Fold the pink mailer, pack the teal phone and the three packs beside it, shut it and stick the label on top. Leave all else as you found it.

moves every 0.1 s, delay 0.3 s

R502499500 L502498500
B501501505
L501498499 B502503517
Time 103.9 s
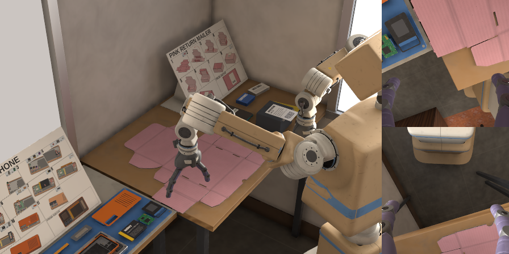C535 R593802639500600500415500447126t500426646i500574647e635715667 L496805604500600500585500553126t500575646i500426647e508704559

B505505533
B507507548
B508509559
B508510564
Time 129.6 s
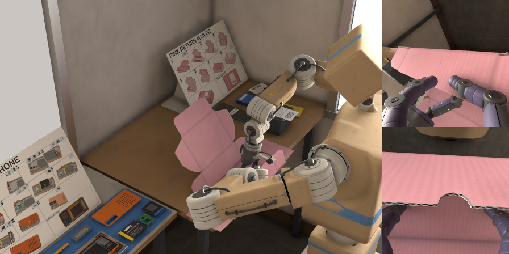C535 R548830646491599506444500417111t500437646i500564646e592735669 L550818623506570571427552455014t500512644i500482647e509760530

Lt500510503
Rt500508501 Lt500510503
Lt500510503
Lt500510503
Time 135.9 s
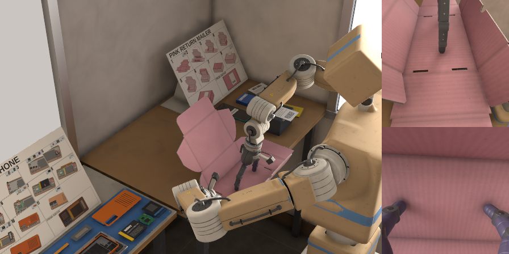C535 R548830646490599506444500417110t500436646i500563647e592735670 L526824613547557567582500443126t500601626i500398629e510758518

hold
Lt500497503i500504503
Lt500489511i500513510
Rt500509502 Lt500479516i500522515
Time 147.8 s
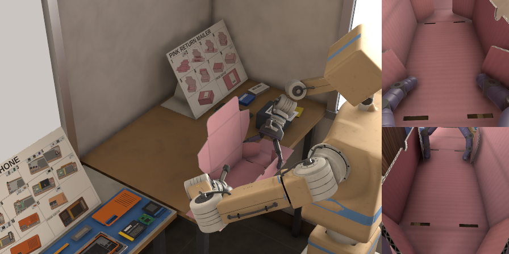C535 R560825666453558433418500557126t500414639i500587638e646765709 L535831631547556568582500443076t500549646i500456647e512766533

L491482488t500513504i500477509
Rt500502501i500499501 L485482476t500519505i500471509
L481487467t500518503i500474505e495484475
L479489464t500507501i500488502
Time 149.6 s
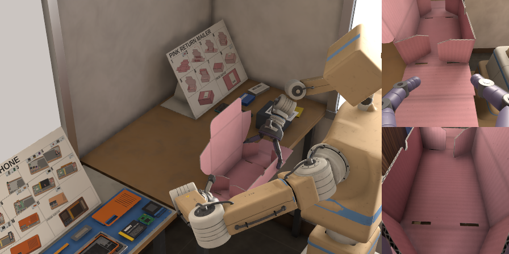C535 R560825666454558433418500557126t500416639i500586639e646765709 L522818603546557568582500443071t500544646i500457647e511753507

Rt500501500
hold
hold
hold
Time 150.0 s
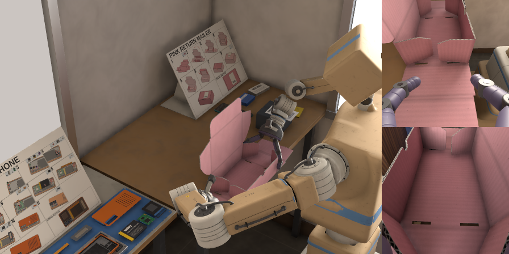C535 R560825666454558433418500557126t500414639i500588639e646765709 L522818603546557568582500443071t500544646i500457647e511753508

hold
hold
hold
Rt500498499 L503503493506501507500
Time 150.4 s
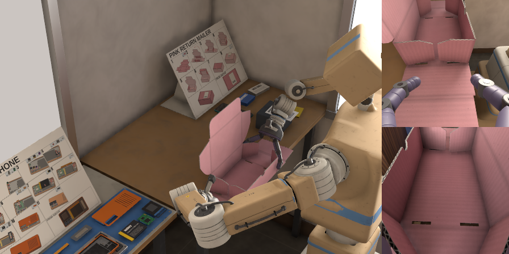C535 R560825666454558433418500557126t500415639i500587638e646765709 L522818603546557568582500443071t500544646i500457647e511753508

Rt500503502i500492504 L505508486512503515500
L507511480517504520500
L508514478521504524500
Rt500504502i500494503 L509515477523504526500
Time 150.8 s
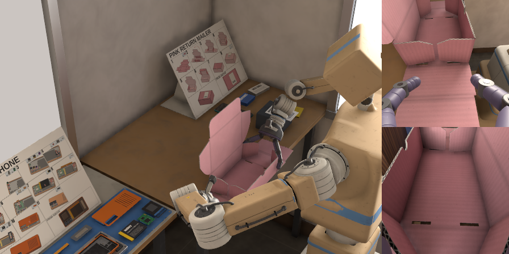C535 R560825666454558433418500557126t500415639i500587638e646765709 L522819602544557569582506443071t500544646i500457647e512754505

Rt500505502i500494503 L509516476523504527500
Rt500506503i500492504 L508516476523505527500e513511487
Rt500506503i500491504 L507516477523505527500
Rt500506503i500489505 L507515479523504526500
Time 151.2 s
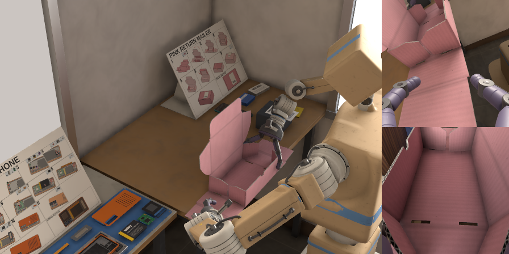C535 R560825666454558433418500557126t500416640i500583640e646765709 L525825593531548582569549446071t500544646i500456647e519756492

Rt500508503i500488505 L508516478523504526500
Rt500509504i500486506 L507516477523504526500
Rt500510504i500485506 L506517481522504525500
Rt500510505i500483507 L504530491516503518500
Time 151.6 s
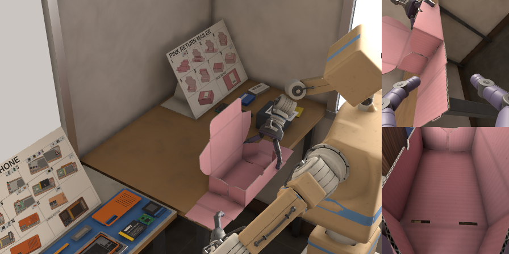C535 R560825666454558433418500557126t500418641i500582641e646765709 L528832583522528594537586466071t500544646i500456647e525763488

Rt500512505i500482507 L499541504509501510500
Rt500513505i500480507 L491535514
Rt500515505i500479507 L484519519
Rt500515506i500478508 L481501519
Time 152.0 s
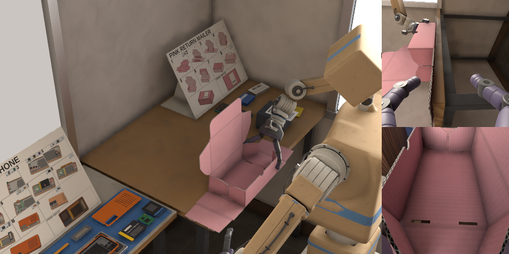C535 R560825666454558433418500557126t500419641i500581641e646765709 L530842576523506597503600493071t500544646i500456647e534782494

Rt500516506i500476508 L482485515499500500500
L488471509498501501500
Rt500518506i500474508 L496461504498502501500
L503457503498502500500
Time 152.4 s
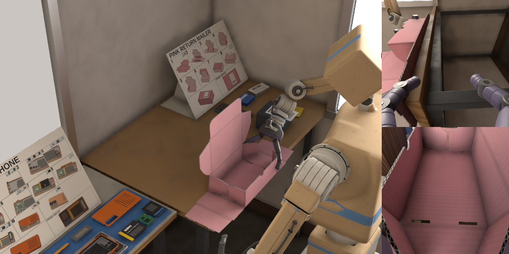C535 R560825666454558433418500557126t500419641i500581642e646765709 L526852581523503597499600497071t500544646i500456647e541794507

L507457507498502500500i500499500e473458485
L510460513498504500500
L511462517498507501500
L510467523498509501500i500498500
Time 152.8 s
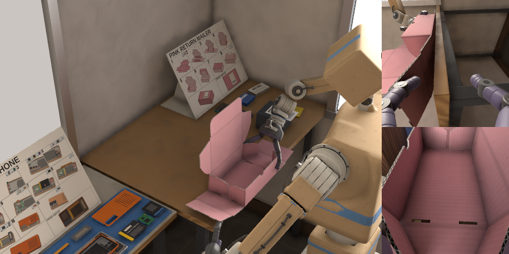C535 R560825666454558433418500557126t500420642i500581642e646765709 L521839585524506597498600494071t500544646i500457647e528779499

L508471529499511500500i500497500
Rt500516506i500476508 L503478535500512500500
L498483539501513500500
Rt500515506i500477508 L498488540501513500500i500497500
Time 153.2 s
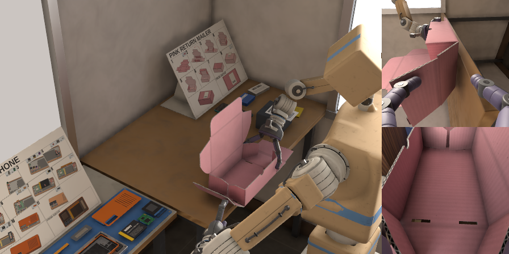C535 R560825666454558433418500557126t500420642i500581641e646765709 L526821593532509594497600491070t500544646i500458647e520765497

Ri500478508 L501492539500511500500
Rt500515506 L504492533496508502500
L506492523493504504500
L505495511495502504500i500500501
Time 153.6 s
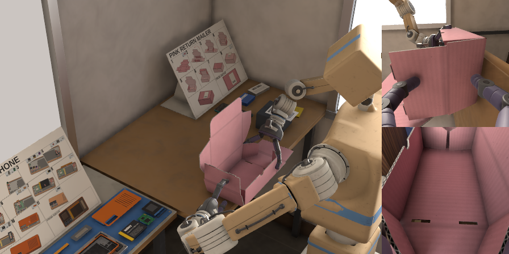C535 R560825666454558433418500557126t500419642i500581642e646765709 L526814609550508586496600493072t500544646i500456647e514765510

Ri500479508 Li500501500
hold
L502499501
Rt500510504i500484506
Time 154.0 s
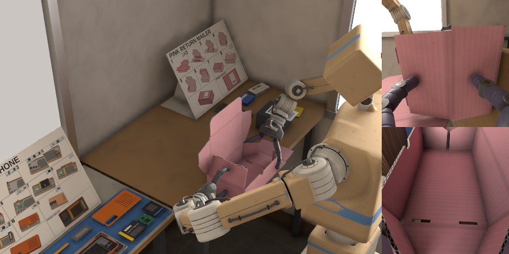C535 R560825666454558433418500557126t500420642i500581641e646765710 L527812619556516581491599487074t500545646i500454646e511761520

Rt500503502i500495503 Li500501500
Rt500499499i500501499
Rt500497498i500503498 Lt500498500
Lt500498501i500502501
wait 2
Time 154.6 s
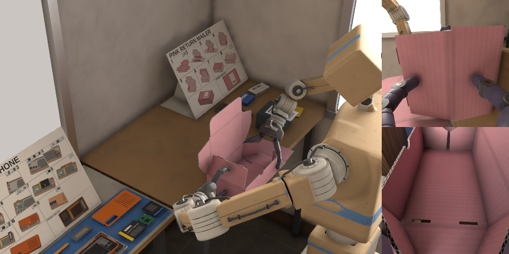C535 R560825666454558433418500557126t500418641i500583641e646765709 L527812619556516581491599486074t500546646i500455646e510761520

Lt500498500
Ri500498501
Lt500500499i500501499
Rt500499500i500499501
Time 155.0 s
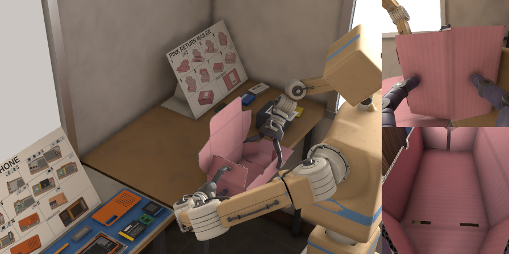C535 R560825666454558433418500557126t500416639i500586638e646765709 L528812619556516581491599487073t500545647i500455647e510761520

L502499501497500502500t500495500i500505500
L504499508485501510500t500495500i500505500e489467512
L506500513472501519500t500495500
R501499500i500499500 L506501511472501520500t500495500i500505500
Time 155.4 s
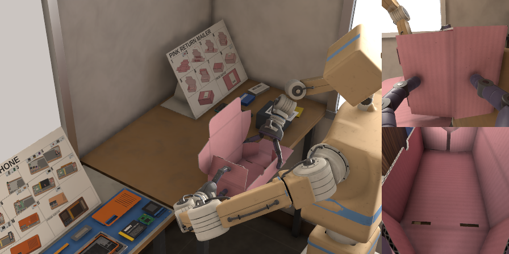C535 R560825666454558433418500557126t500416639i500586639e646765709 L528812619556516581491599487070t500544646i500457647e511761520

L506503506478501517500t500495500i500505500
Rt500499500i500499500 L504504504482501513500t500499500
Rt500500499 L503505503484500511500t500502500i500505500
Rt500501500i500499501 L504506503484500512500
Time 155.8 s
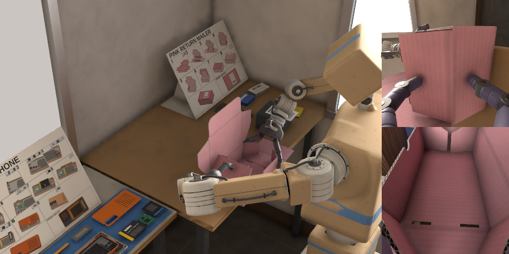C535 R560825666454558433418500557126t500414639i500587638e646765709 L529813623550551570471586458063t500539646i500459646e506744527

Rt500502501i500498502 L504507503482500513500i500505500
L503508502482500513500t500494499i500507499
Ri500497502 L502509501483500512500t500493499i500508499e513481544
L502510501484500511500t500492499i500508499
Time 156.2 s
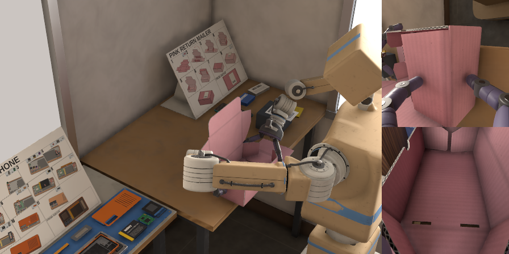C535 R560825666454558433418500557126t500414639i500587638e646765709 L530817625539575554457567439061t500538646i500461646e506734538

Rt500499500i500498501 L502510500486500511500t500494500i500508500
L502509500487500510500t500495500i500507500
Ri500499500 L501509499488500509500t500495500i500507500
L500508498489500508500t500495500i500507500
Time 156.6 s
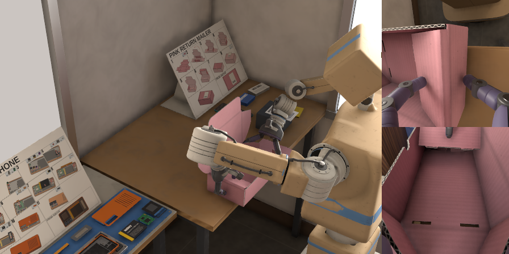C535 R560825666454558433418500557126t500415640i500587638e646765709 L531821625524591533447541426048t500532645i500467645e510726555

L500507498490500507500t500496500i500507500
Rt500500499 L499505496491500506500t500496500i500507500
Ri500500501 L499502495494500505500t500495499i500508499
L498500495499500502500t500494499i500509499e500504501
